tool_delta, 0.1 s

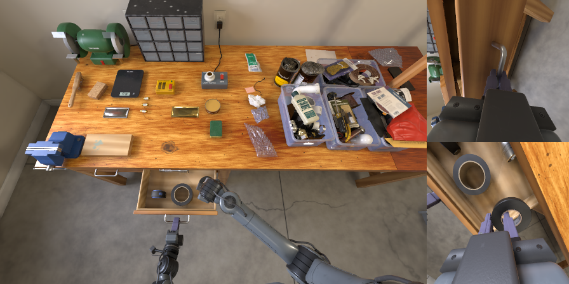R -41 861 119, -16 98 14, 40 -7 92, 25. L -186 986 -20, 0 57 82, 0 82 -57, 10. Base. Head -8 67. Camera 1020, 0 92 39, 100 0 0

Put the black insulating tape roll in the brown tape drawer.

R506485547506496498475 L500504495499500500490 E501500
